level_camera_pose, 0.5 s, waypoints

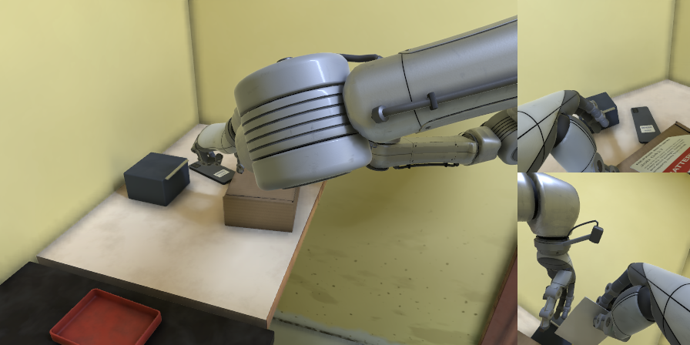R 34 356 814, -80 57 16, -56 -82 11, 0, tips 17 44 134, 26 56 135, 7 57 134, -11 47 60. L -80 418 780, 6 90 44, 92 12 -38, 59, tips 12 -13 134, 26 -89 135, 7 -88 135, -11 -43 71. Base. Camera 544, -1 50 87, 100 1 0
R508589454420557516444418511000t500500500i500500500m500500500r500500500 L480604445506590544592512462059t500500500i500500500m500500500r500500500 B500500500

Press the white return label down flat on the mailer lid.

R509589453420557516444418511000t497508497i498495498m499496498r500499500 Lr500500499
